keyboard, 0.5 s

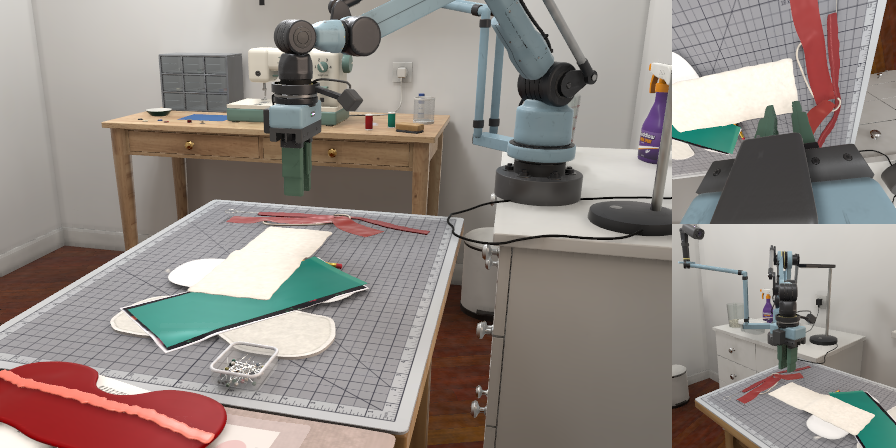R -58 237 941, 0 100 0, 27 0 96, 24. Camera 1139, 0 30 95, 100 0 0

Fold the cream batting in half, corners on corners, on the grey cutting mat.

> a3 f48 w10
